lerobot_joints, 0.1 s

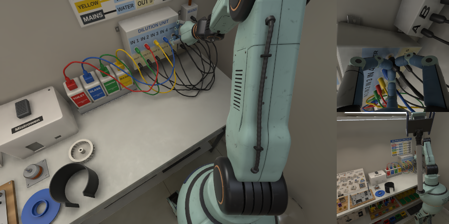R joints 33 31 101 100 36 69, 629 -242 222, 83 13 -55, -56 17 -81, 10, tips 0 -9 128, 14 6 132, -14 5 131. Torso joints 307. Base. Head -32 58. Camera 27 174 695, 45 -28 -85, -53 -85 0
{"j1.pos": 32.5, "j2.pos": 31.4, "j3.pos": 100.8, "j4.pos": 100.3, "j5.pos": 36.0, "j6.pos": 68.9, "grip.pos": 7, "thumb_x.pos": 0.0, "thumb_y.pos": -9.5, "thumb_z.pos": 127.9, "index_x.pos": 14.0, "index_y.pos": 5.5, "index_z.pos": 131.6, "middle_x.pos": -13.7, "middle_y.pos": 5.3, "middle_z.pos": 131.2, "t1.pos": 307.0, "forward.pos": 0.0, "left.pos": 0.0, "turn_left.pos": 0.0, "pan.pos": -31.9, "tilt.pos": 57.9}

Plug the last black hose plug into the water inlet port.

{"j1.pos": 32.1, "j2.pos": 32.0, "j3.pos": 99.8, "j4.pos": 100.2, "j5.pos": 35.7, "j6.pos": 69.4, "grip.pos": 0, "thumb_x.pos": 0.0, "thumb_y.pos": -6.4, "thumb_z.pos": 125.9, "index_x.pos": -1.4, "index_y.pos": -0.6, "index_z.pos": 120.9, "middle_x.pos": 1.3, "middle_y.pos": -0.9, "middle_z.pos": 121.4, "t1.pos": 307.2, "forward.pos": 0.1, "left.pos": 0.0, "turn_left.pos": 0.0, "pan.pos": -31.9, "tilt.pos": 57.9}
